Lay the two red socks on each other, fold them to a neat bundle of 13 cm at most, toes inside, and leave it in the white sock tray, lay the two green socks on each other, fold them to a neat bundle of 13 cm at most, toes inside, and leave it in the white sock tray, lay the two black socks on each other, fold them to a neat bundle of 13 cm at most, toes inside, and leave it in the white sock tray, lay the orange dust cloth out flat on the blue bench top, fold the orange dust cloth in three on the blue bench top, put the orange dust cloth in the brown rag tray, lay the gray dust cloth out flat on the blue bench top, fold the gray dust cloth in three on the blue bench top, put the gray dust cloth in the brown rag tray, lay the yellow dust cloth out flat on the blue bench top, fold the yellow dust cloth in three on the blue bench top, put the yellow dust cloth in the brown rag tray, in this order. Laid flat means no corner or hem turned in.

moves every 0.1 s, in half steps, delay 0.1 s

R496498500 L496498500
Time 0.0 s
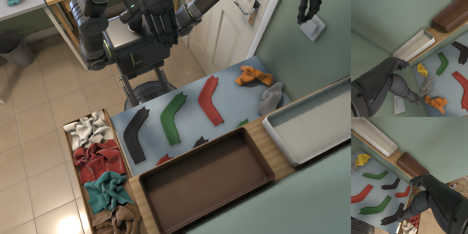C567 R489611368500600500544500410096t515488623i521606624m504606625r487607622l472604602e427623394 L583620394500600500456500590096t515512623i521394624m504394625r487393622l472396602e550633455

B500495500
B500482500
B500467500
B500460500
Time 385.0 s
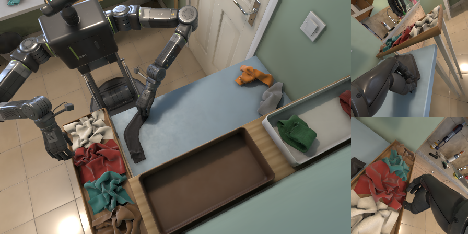C567 R383719312502600497532496405030t515524624i521569625m504569625r488570622l472572610e300696348 L450754371488597477546526585007t515469625i521449626m504445626r487447622l472443610e510694465

L498504500498500502500t500493500m500506500r500506500l500506500
Lt500492499m500506499l500506499
Lt501491498i500504499m500502499
Lt502479493i499510496m500505497
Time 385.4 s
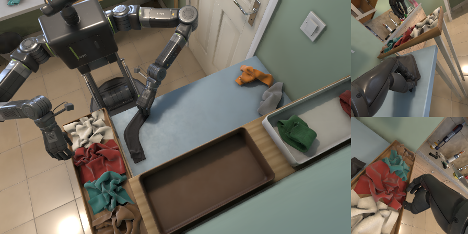C567 R383719312502600497532496405030t515524624i521569625m504569625r488570622l472572610e300696348 L450754371487596476546527584001t515467626i521451625m504451626r487453622l472450609e510695465

Lt503469488i498516493m501508496
Lt504467485i497518491m501509495
hold
L500504502
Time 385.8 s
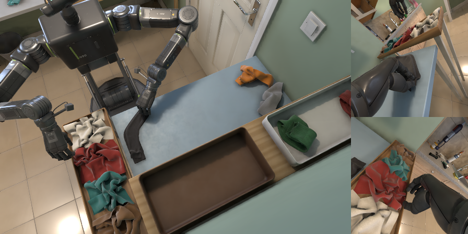C567 R383719312502600497532496405030t515524624i521569625m504569625r488570622l472572610e300696348 L450755371487596476546527584000t515464625i521450625m504451626r487454622l472451609e510695465

hold
L500500502502500498500
L498494502504500496500
L498486500509500495500
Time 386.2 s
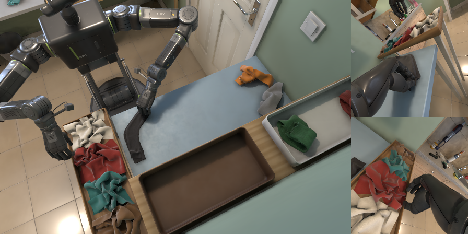C567 R383719312502600497532496405030t515524624i521569625m504569625r488570622l472572610e300696348 L450754371488597477546526585000t515464625i522450626m504451625r487454622l472451609e510694465

L496478498513500493500
L496472496515500492500e493460473
L493470493517500490500e491460467
L493472489517500490500e488464461
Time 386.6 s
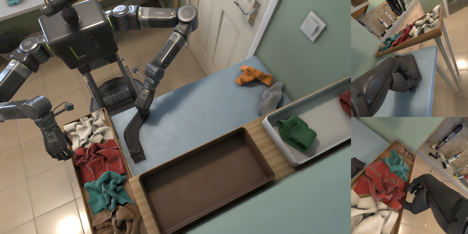C567 R383719312502600497532496405030t515524624i521569625m504569625r488570622l472572610e300695348 L450750371493599487547515587000t515464625i522450626m504451625r487454622l472451609e509688460

L491478487519500490500
L493480487517500492500
L493484491513500493500
L494488495507500495500
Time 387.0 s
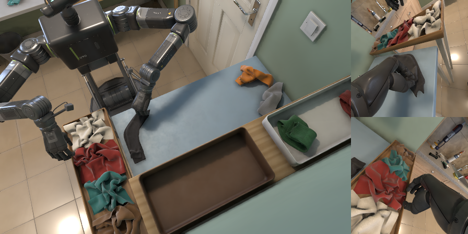C567 R383719312502600497532496405030t515524624i521569625m504569625r488570622l472572610e300696348 L449747368498600498548503588000t515464625i522450626m504451625r487454622l472451609e507684454

hold
hold
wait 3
L500500502
L502500502
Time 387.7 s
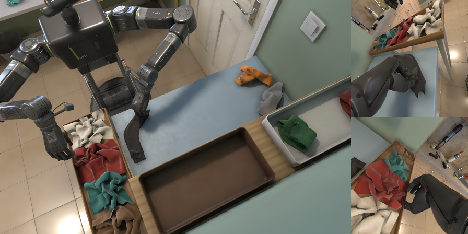C567 R383719312502600497532496405030t515524624i521569625m504569625r488570622l472572610e300696348 L448746368500600499548500588000t515464625i522450625m504451625r487454622l472451609e506682451

hold
hold
hold
L500502502498500502500
L501506506496500504500
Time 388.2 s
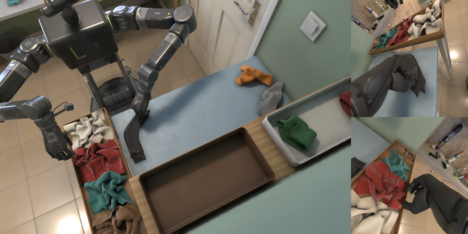C567 R383719312502600497532496405030t515524624i521569625m504569625r488570622l472572610e300696348 L449746368500600499548501588000t515464625i522450625m504451625r487454622l472451609e506682451

L503510508494500503500
L503514510491500505500
L503516508489500505500
L503516508489500505500
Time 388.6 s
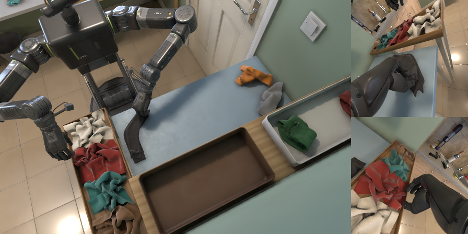C567 R383719312502600497532496405030t515524624i521569625m504569625r488570622l472572610e300696348 L449749369497600493548507588000t515464625i522450626m504451625r487454622l472451609e507686455

L501516506489500505500
L502514504491500505500
L502510504493500505500
L502506504494500503500
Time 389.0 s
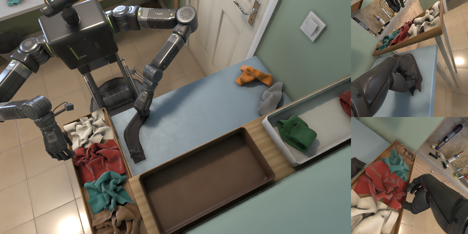C567 R383719312502600497532496405030t515524624i521569625m504569625r488570622l472572610e300696348 L449752370493599488548514587000t515463625i522450626m504451625r487454622l472451609e509689458

L500504502
hold
hold
hold
hold
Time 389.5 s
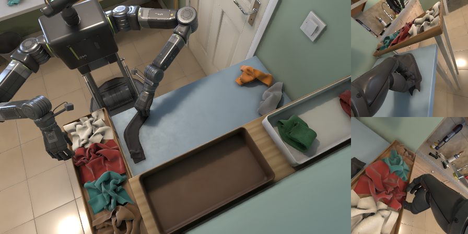C567 R383719312502600497532496405030t515524624i521569625m504569625r488570622l472572610e300696348 L450753370493599486547516587000t515463625i522450626m504451625r487454622l472451609e509690459

L500498504t503473488i498515493m500506496r500497500l499497501
L501498506t502491496i499499499m500493500r499487501l498488502
Lt501511500i500484501m500481501r499478502l499477501
L501498506t501520501i502477500m501476502r499472501l501476500
L501498506t500524501i501477499m501481500r501481499
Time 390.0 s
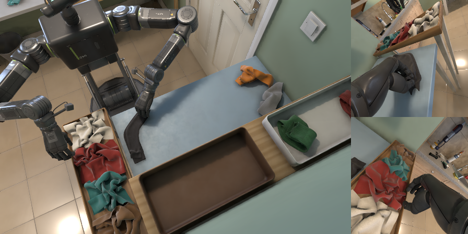C567 R383719312502600497532496405030t515524624i521569625m504569625r488570622l472572610e300696348 L450753370493599486548516587020t515470624i521437626m504435626r486433624l471431610e509690460

L503498506t500513500i500487499m500489499r501491498l501492499
L503498506t500504500m500496499l501496499
L501500506t500499500
L501500506
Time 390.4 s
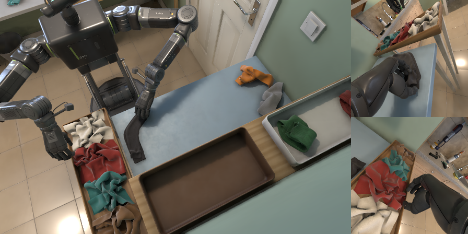C567 R383719312502600497532496405030t515524624i521569625m504569625r488570622l472572610e300696348 L451753371493599486547516587044t515483625i521424625m504424625r487424622l472423609e509690461

L501500506i500501500
L501498506
L501498506
L501498506
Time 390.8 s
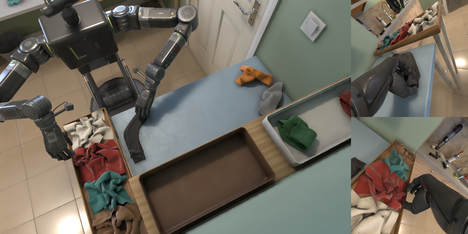C567 R383719312502600497532496405030t515524624i521569625m504569625r488570622l472572610e300696348 L451753372493599486547516587043t515482625i521424625m504424625r487424622l473422609e509691462

L501500506
L500502504
L500506502
L500508502
